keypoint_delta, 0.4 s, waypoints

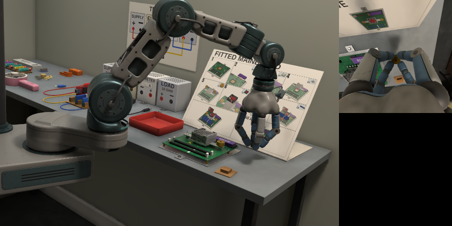R 292 410 1141, 2 100 1, -8 1 -100, 20, tips 0 -18 157, 20 0 157, 0 21 157, -20 0 157. Base. Camera 469, 3 29 96, 100 -9 0

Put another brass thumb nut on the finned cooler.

R481443501509499488537498523t500505498i492500497m500492496r508500497 B500500500
